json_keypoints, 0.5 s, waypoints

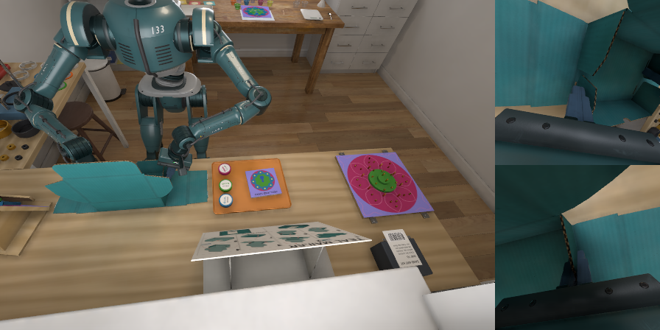R 522 -172 17, 28 1 -96, 4 -100 0, 2. L 454 65 45, 10 -41 -91, 5 -91 41, 0. Base. Camera 943 296 774, -59 8 -80, 6 100 6
{"right": {"points": [488.7, -172.9, 132.4, 521.3, -160.6, 17.0, 522.3, -183.0, 17.1]}, "left": {"points": [441.9, 114.3, 154.1, 454.2, 56.2, 49.4, 453.2, 74.4, 41.1]}, "base": [0.0, 0.0, 0.000]}

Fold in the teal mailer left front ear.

{"right": {"points": [491.3, -173.8, 113.4, 520.2, -162.7, -2.9, 521.4, -182.7, -2.8]}, "left": {"points": [418.6, 50.4, 143.4, 422.2, -8.7, 38.6, 421.2, 9.5, 30.2]}, "base": [0.0, 0.1, 0.000]}
